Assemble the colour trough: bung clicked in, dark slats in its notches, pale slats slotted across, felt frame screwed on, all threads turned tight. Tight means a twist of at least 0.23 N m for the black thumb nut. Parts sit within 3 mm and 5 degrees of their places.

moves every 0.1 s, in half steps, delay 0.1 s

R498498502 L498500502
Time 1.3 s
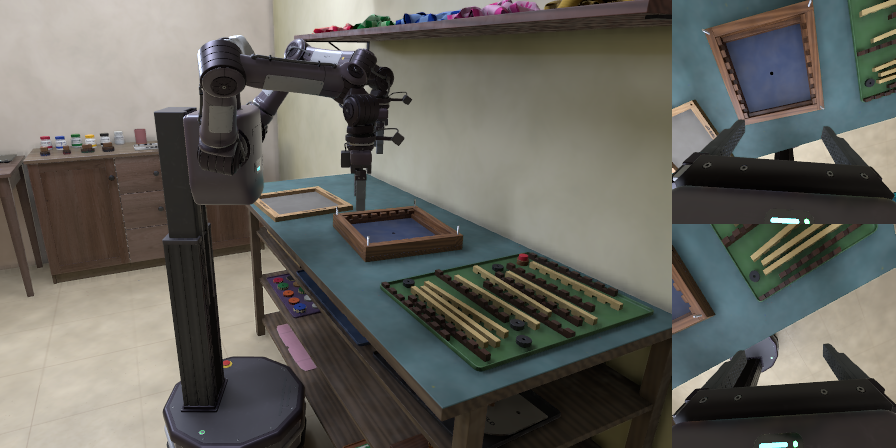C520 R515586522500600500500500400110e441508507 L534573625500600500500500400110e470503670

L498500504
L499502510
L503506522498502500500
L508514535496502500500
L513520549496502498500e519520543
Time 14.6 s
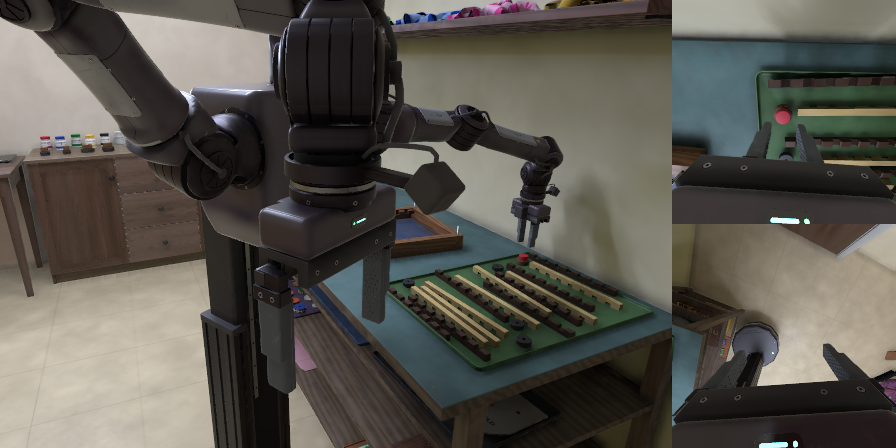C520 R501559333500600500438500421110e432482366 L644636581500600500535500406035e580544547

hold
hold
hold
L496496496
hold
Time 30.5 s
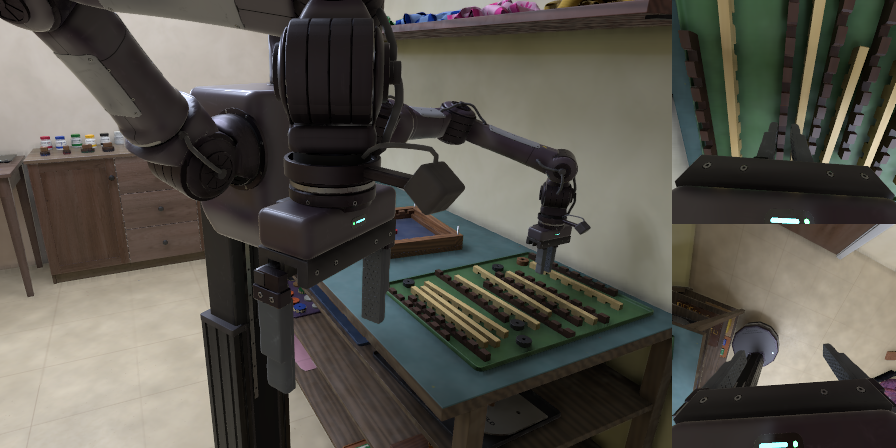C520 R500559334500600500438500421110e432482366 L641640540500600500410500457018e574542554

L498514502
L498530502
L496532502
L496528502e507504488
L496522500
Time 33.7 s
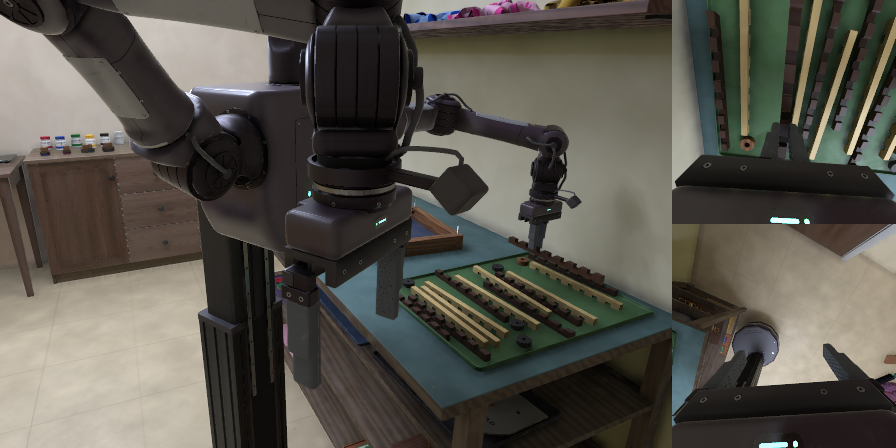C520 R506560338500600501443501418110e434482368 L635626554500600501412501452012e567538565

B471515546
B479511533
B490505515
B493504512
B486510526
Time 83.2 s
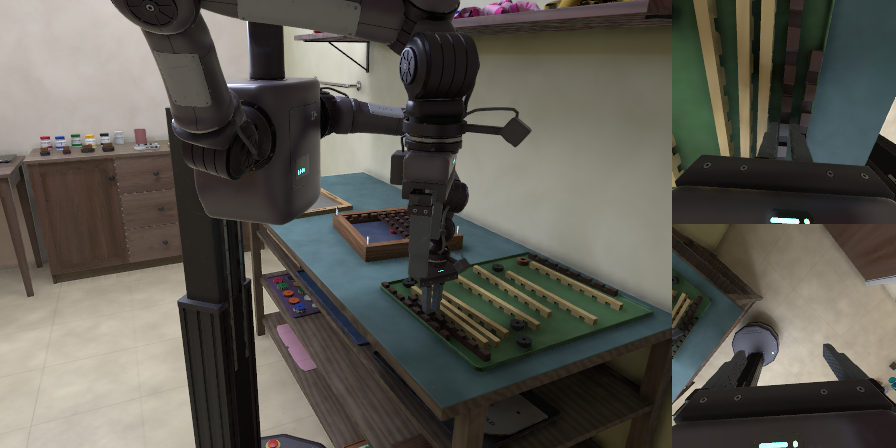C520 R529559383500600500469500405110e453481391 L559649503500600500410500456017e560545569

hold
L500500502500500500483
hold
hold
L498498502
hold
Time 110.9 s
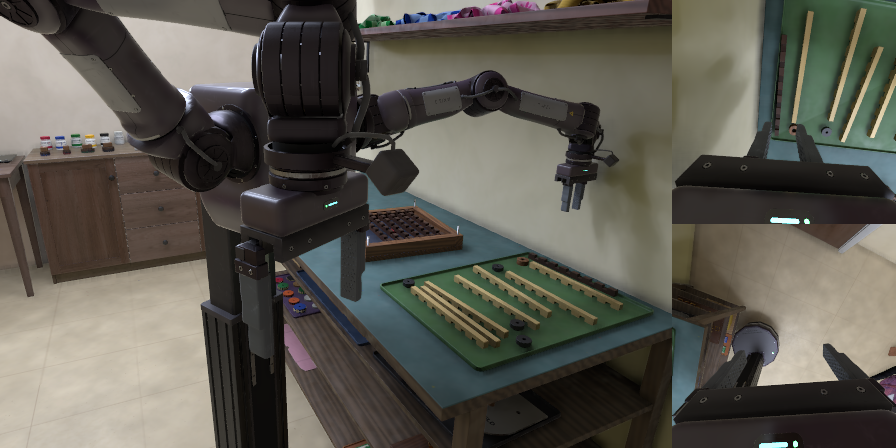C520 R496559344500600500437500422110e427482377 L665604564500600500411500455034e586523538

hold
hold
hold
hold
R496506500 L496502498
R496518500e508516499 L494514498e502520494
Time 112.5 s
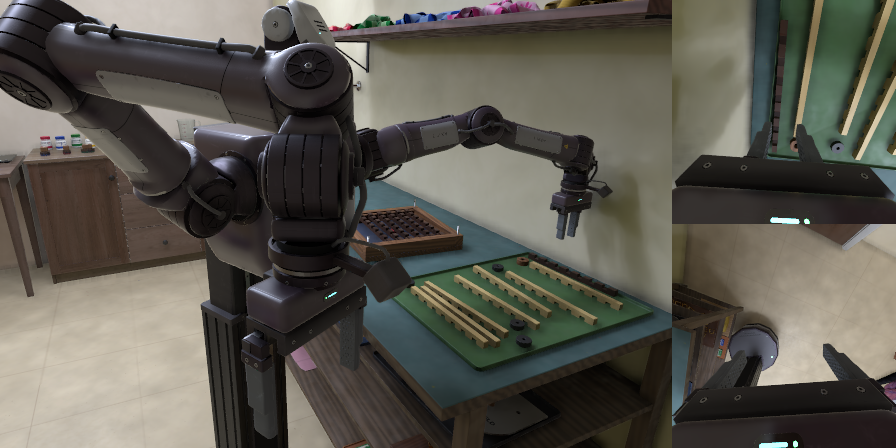C520 R495580344500600500437500422110e427503376 L665624564500600500411500454034e586544538

R498540500e506540498 L496538498e502544496
R498538500e506540498 L496538500e502544494
R496538500e506538498 L496536500e502542496
R496536502e506536500 L496534500e502540496
R496528500e508534503 L496526500e502538494
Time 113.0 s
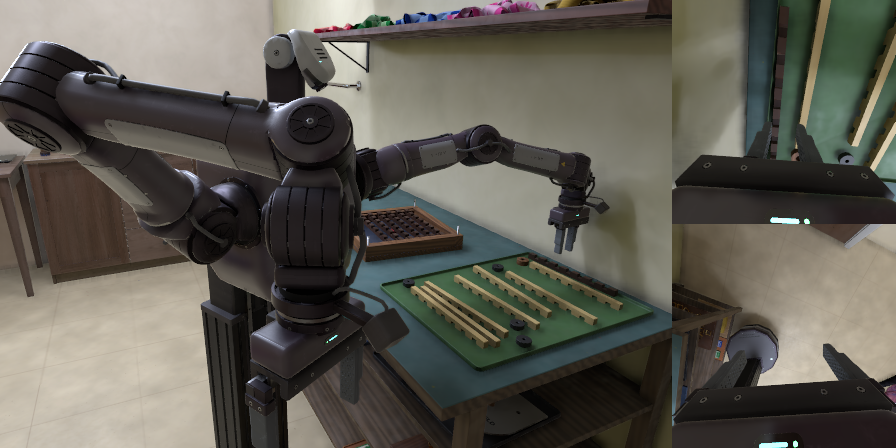C520 R495592344500600500437500422110e427514376 L665636564500600500411500454034e586554538

R496516500e508524505 L496512500e502528494
Le501512492
hold
hold
hold
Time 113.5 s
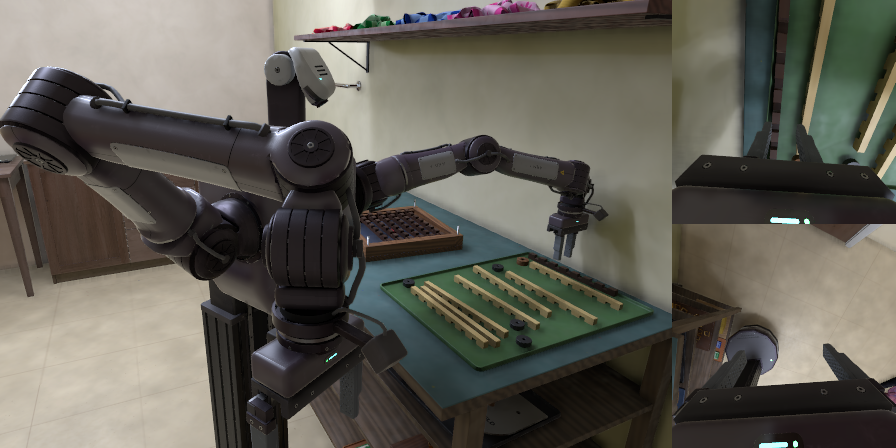C520 R495596344500600500437500422110e427519377 L665640564500600500411500455034e586559538

hold
hold
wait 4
L502514500502500500500
L506528500
L504534502
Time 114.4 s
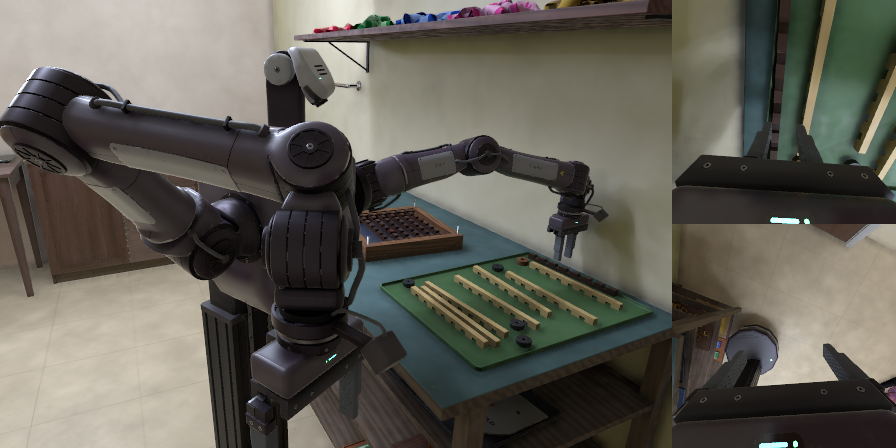C520 R495596344500600500437500422110e427519377 L665641564500600500411500454034e586560537

L500528502
L496520500e498494502
L494510498500500498466
L492504497
hold
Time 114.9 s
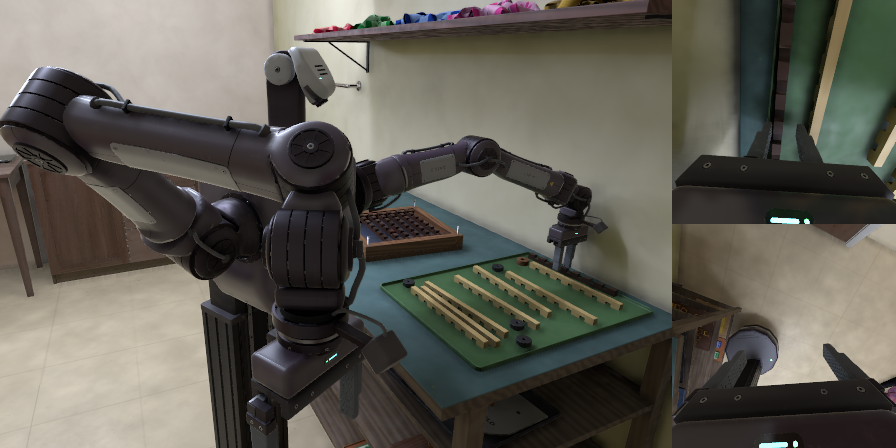C520 R495596344500600500437500422110e427519377 L666649565500600501411500454034e586559538

hold
L496498500
hold
hold
hold
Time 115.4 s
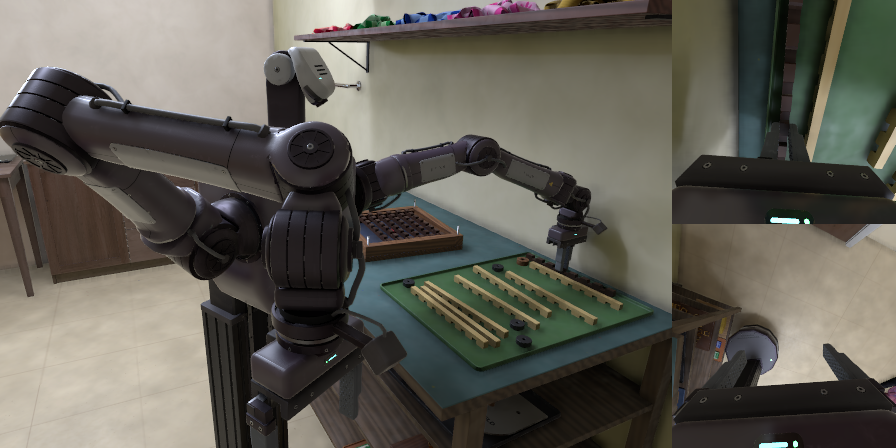C520 R495596344500600500437500422110e427519377 L666649564500600501411500454012e586559538

hold
R498496500 L496494498
R498488500e506486498 L496486498e502496498
R496474500e506472498 L498472500e502482498
R496462500e506462498 L496460500e502468498
R496452500e508456501 L494448500e500460498
R496448500e508454503 L496442500e500456498
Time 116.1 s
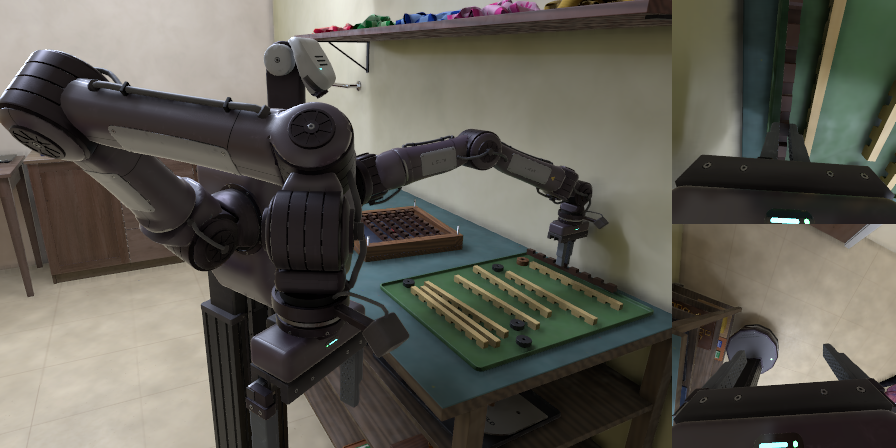C520 R495590344500600500437500422110e427513377 L666644564500600501411500454012e586554538

R496454500e508456501 L496450500e500460496
R496460500e506458498 L496458498e502464496
R498462500e506458498 L496460498e502466498
R498460500e506460498 L496458498e502464498
R496460500e506460498 L496458500e502464498
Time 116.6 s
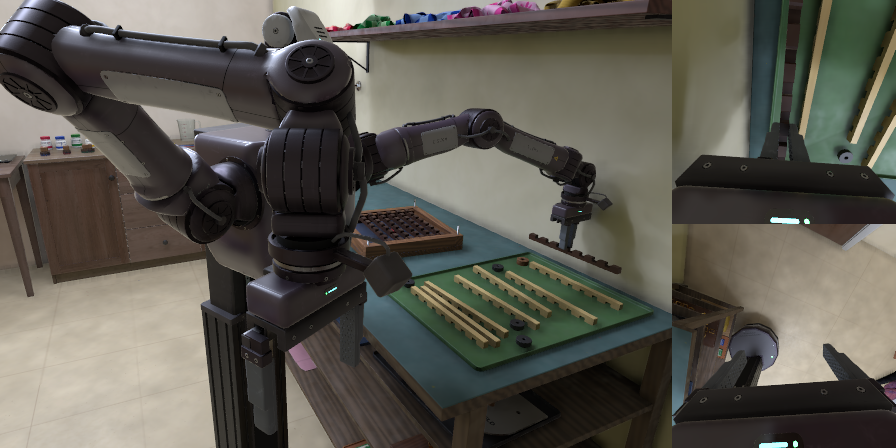C520 R495578344500600500437500422110e427501378 L666631564500600501411500455012e586542538

R496458502e506458498 L496454500e502464498
R496458502e506458498 L494454500e502464498
R496460500e506460498 L494456500e502464498
R496462498e506460498 L496458500e502466498
R496462500e506460496 L496460500e502466496
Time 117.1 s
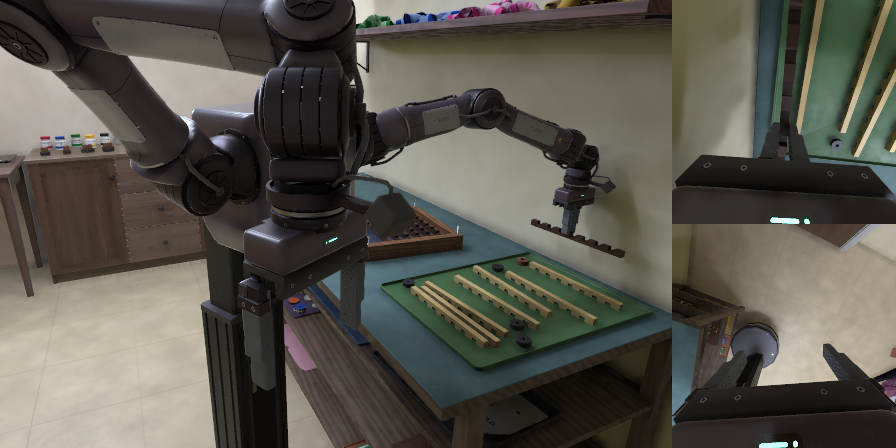C520 R495566344500600500437500422110e427490378 L666620564500600501411500455012e586530538

R496468500e506462494 L496466500e502470498
R496480500e506470494 L496476500e504480498
R496492500e506486496 Le502496498
hold
hold
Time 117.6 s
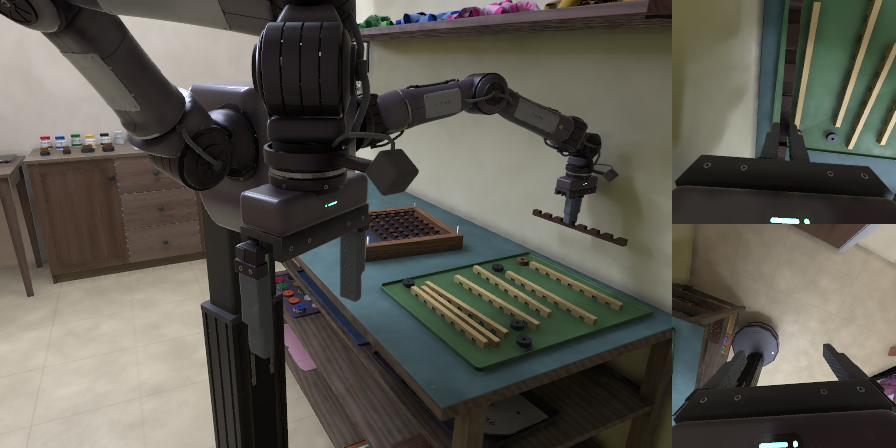C520 R495559344500600500437500422110e427482377 L666613564500600501411500455012e586523538

hold
hold
L484504493
L471516488
L461528483
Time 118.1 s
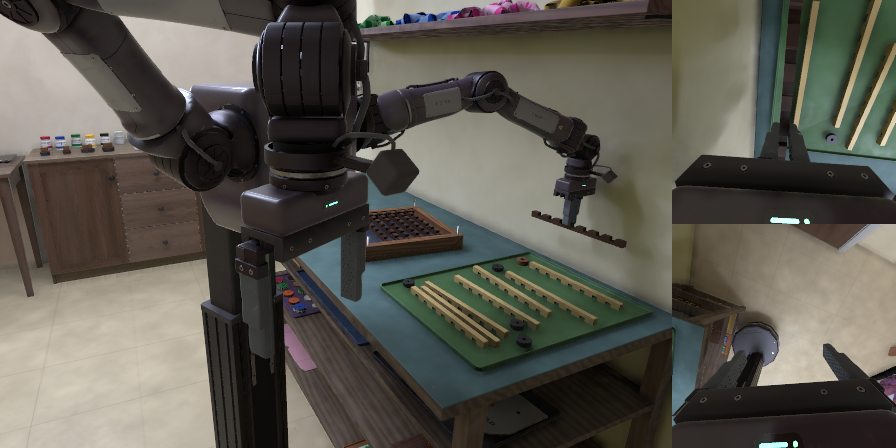C520 R495559344500600500437500422110e427482377 L664614563500600501411500454012e586522538

L455534481e496476498
L461528483e496480494
L473518488
L484508493
hold
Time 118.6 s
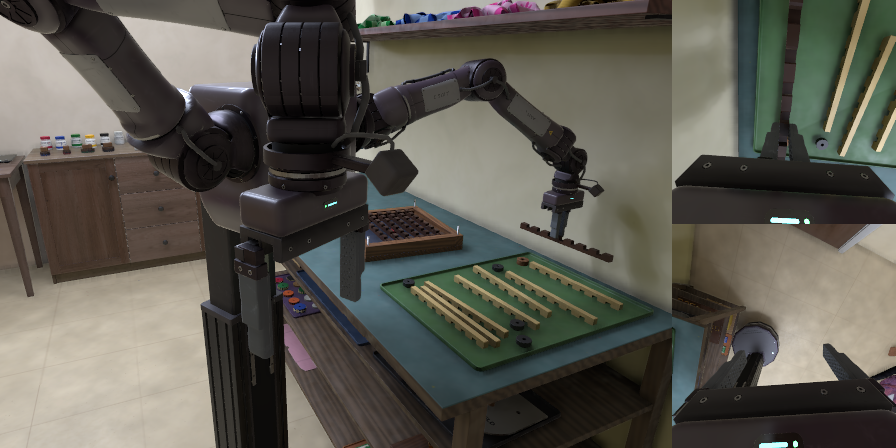C520 R495559344500600500437500422110e427482377 L656622559500600501411500454012e584515538

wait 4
L496496500
hold
L496496502
hold
hold
hold
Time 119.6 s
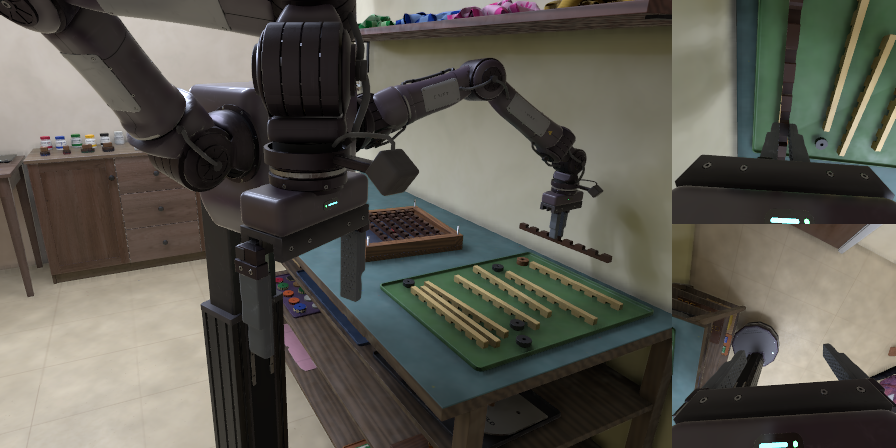C520 R495559344500600500437500422110e427482377 L656622560500600501411500454012e584515538

B496499504
B485495518
L494496502498500500500 B471489535
L488492505 B459484549
B453482554
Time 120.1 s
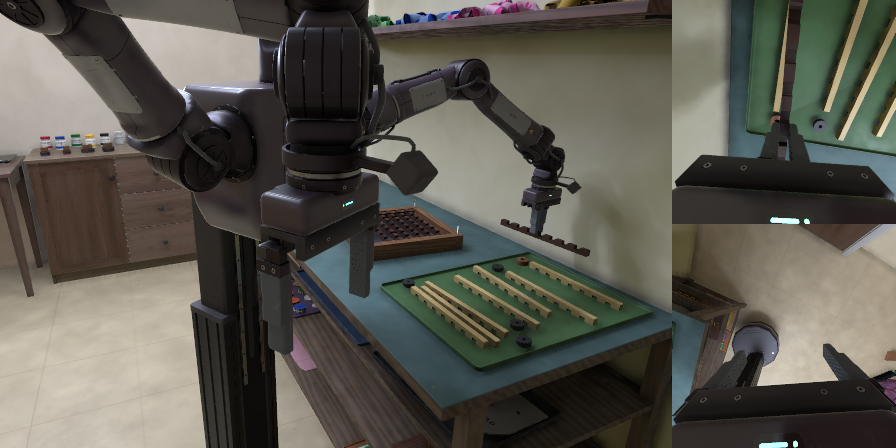C520 R498560348499600501443500418110e426482377 L642623576499600501415499448012e574515547

B454483552
B463486542
B478491527
B493497510
hold
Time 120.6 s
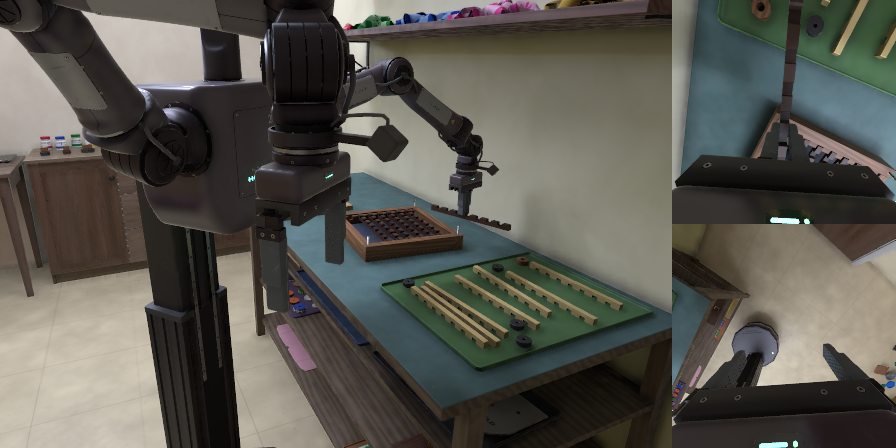C520 R494559361501600500457500410110e424482378 L602621608501600499424500435012e539515570

hold
hold
hold
hold
hold
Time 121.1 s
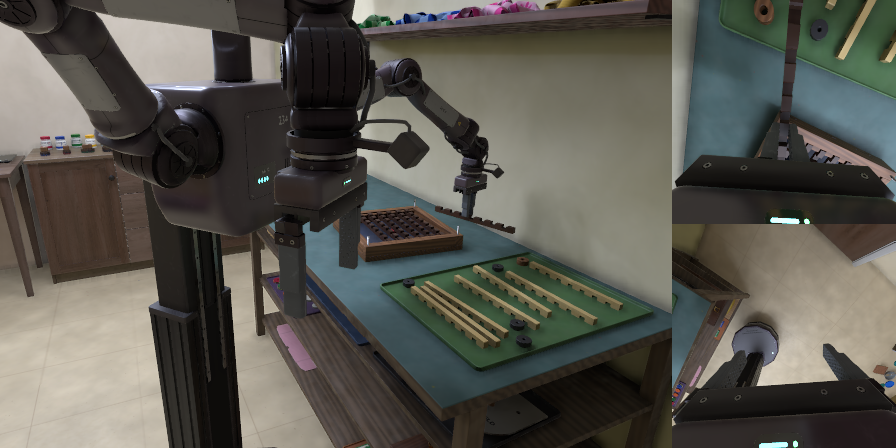C520 R498559361500600500456500410110e423482378 L606623607500600500423500436012e540515571

hold
hold
hold
L478498507
L451498515500502498500
